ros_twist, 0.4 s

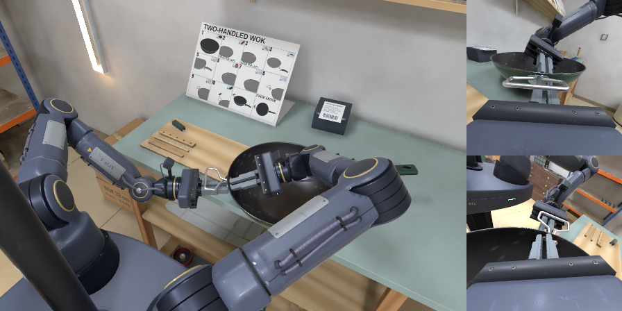R 434 -44 85, -52 78 -35, 68 62 39, 8. L 418 -18 70, 50 -86 2, -86 -50 3, 7. Base. Camera -97 -351 746, 64 38 -67, 51 -86 0

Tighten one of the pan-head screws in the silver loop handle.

right_twist: {linear: {x: 0.000, y: 0.000, z: -0.002}, angular: {x: -0.34, y: 0.49, z: -0.21}}
right_gripper: {position: 0.000}
left_twist: {linear: {x: 0.000, y: 0.000, z: 0.000}, angular: {x: -0.31, y: 0.50, z: -0.21}}
left_gripper: {position: 0.000}
cmd_vel: {linear: {x: 0.000, y: 0.000}, angular: {z: 0.000}}
